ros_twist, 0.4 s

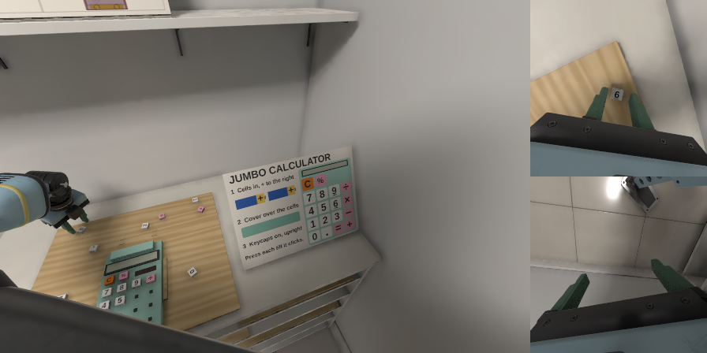R 40 -338 445, 1 0 -100, 62 79 0, 110. L 407 729 843, 3 21 -98, 100 -9 1, 38. Base. Head 12 41. Camera 112 18 1438, 74 16 -66, 21 -98 0

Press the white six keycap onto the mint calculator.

right_twist: {linear: {x: 0.000, y: 0.000, z: 0.000}, angular: {x: 0.00, y: 0.00, z: 0.00}}
right_gripper: {position: 0.110}
left_twist: {linear: {x: -0.005, y: -0.006, z: -0.037}, angular: {x: 0.00, y: 0.00, z: 0.00}}
left_gripper: {position: 0.038}
cmd_vel: {linear: {x: 0.000, y: 0.000}, angular: {z: 0.000}}
head: {pan: 0.00, tilt: 0.00}
